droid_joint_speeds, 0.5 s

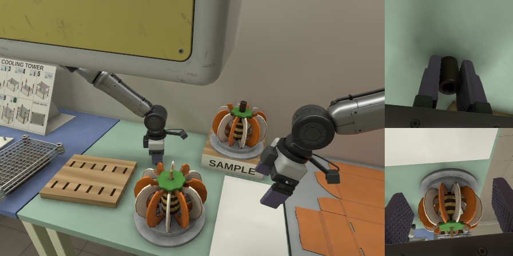R joints 48 69 -115 131 33 -43 -17, 181 -264 197, -4 28 -96, -99 -13 0, 94. L joints 48 19 -111 74 53 -51 6, 385 100 27, 0 0 -100, -94 -34 0, 22. Torso joints 672. Base. Camera -245 -170 577, 84 19 -52, 25 -97 6

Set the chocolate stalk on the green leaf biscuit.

[0.00, 0.22, -0.02, -0.11, 0.16, 0.32, -0.13, 0.00, 0.00, 0.00, 0.00, 0.00, 0.00, 0.00, 0.00, 0.87, 0.000, 0.000, 0.000, 0.000]
